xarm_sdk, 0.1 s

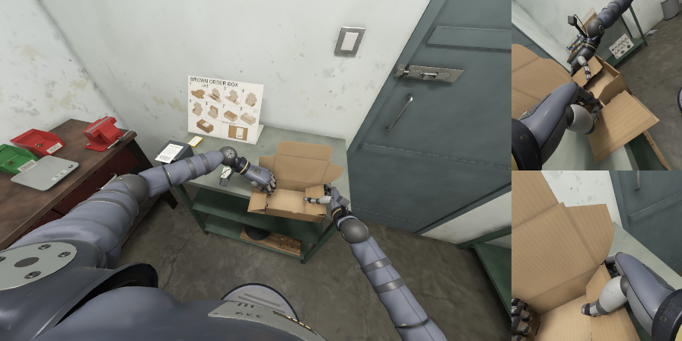R 552 -108 886, 41 77 -49, 89 -46 2, 80, tips 15 -1 124, 21 94 125, 4 94 125, -12 95 121, -28 96 107. L 504 80 874, 2 -28 -96, 4 96 -28, 0, tips 17 -54 113, 22 -62 127, 4 -61 127, -13 -61 121, -26 -66 109. Base. Head 15 50. Camera 116 19 1474, 63 17 -76, 26 -97 0
right.set_servo_cartesian([551.7, -108.0, 886.0, 177.1, -60.4, 65.2])
right.set_gripper_position(709)
right.move_thumb(15.0, -1.1, 124.3)
right.move_index(20.7, 94.2, 125.4)
right.move_middle(4.3, 93.9, 125.0)
right.move_ring(-12.3, 95.0, 121.4)
right.move_little(-28.0, 96.1, 106.6)
left.set_servo_cartesian([504.5, 80.0, 874.3, -163.9, 1.7, 178.4])
left.set_gripper_position(0)
left.move_thumb(17.4, -53.7, 113.1)
left.move_index(21.9, -62.4, 127.5)
left.move_middle(4.1, -61.0, 126.6)
left.move_ring(-12.9, -61.4, 121.1)
left.move_little(-25.8, -65.5, 108.6)
base.move(0.0, 0.0, 0.0)
head.move(15.0, 50.0)

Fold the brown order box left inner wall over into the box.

right.set_servo_cartesian([556.6, -108.5, 881.8, 177.3, -60.5, 65.4])
right.set_gripper_position(701)
right.move_thumb(12.5, 0.3, 124.0)
right.move_index(21.6, 93.6, 125.4)
right.move_middle(4.3, 94.1, 125.0)
right.move_ring(-12.2, 94.4, 121.3)
right.move_little(-27.9, 96.1, 106.6)
left.set_servo_cartesian([507.6, 86.6, 846.9, -166.0, 0.2, 178.5])
left.move_thumb(18.9, -62.6, 109.4)
left.move_index(18.9, -30.9, 114.1)
left.move_middle(4.7, -45.9, 119.9)
left.move_ring(-11.6, -56.5, 120.2)
left.move_little(-27.6, -65.3, 108.7)
